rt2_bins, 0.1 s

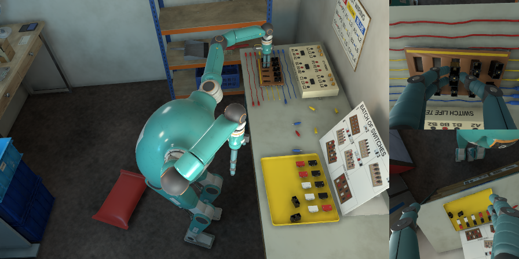R 320 -190 1153, 0 0 -100, 0 100 0, 126, tips 0 -75 146, 12 74 147, -12 74 147. L 290 730 898, 1 -3 -100, -22 97 -3, 16, tips 0 17 145, 12 -16 147, -12 -16 146. Base. Camera 513 -949 2188, -28 61 -74, 95 30 -12

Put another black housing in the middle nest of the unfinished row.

0 128 128 128 128 128 128 0 128 128 128 128 128 128 128 128 128 128 128 124 128 128 128 254 128 128 128 128 128 128 128 128 128 128 128 128
